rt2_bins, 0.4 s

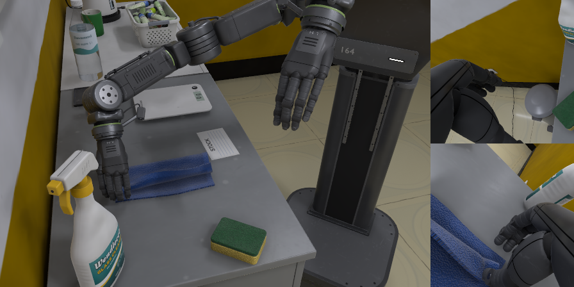R 650 -384 26, 1 2 -100, 71 71 2, 30, tips 13 18 104, 18 61 106, 3 61 105, -11 61 102, -23 63 92. L 589 -50 303, 0 0 -100, -100 0 0, 81, tips 13 10 103, 18 -89 104, 3 -90 105, -11 -90 102, -24 -88 86. Camera 1116 108 622, -70 -39 -59, -49 87 0

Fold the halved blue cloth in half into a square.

0 131 131 146 128 128 110 158 128 128 128 128 128 128 128 128 128 128 128 128 128 128 128 128 128 128 128 128 128 0 128 128 128 128 128 128 128 128 128 128 128 128 128 128 128
